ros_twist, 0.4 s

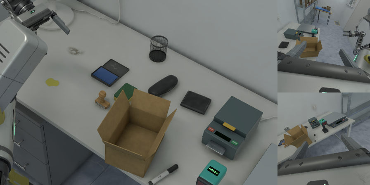R 361 -321 1078, 86 40 -33, 40 -91 -5, 110. L 246 246 1251, 62 -71 -34, -75 -66 1, 110. Camera 299 -948 2250, 14 67 -73, 99 -14 6

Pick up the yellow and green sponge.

right_twist: {linear: {x: 0.000, y: 0.000, z: 0.000}, angular: {x: 0.00, y: 0.00, z: 0.00}}
right_gripper: {position: 0.110}
left_twist: {linear: {x: 0.159, y: 0.109, z: -0.122}, angular: {x: 0.14, y: 0.12, z: 0.05}}
left_gripper: {position: 0.110}
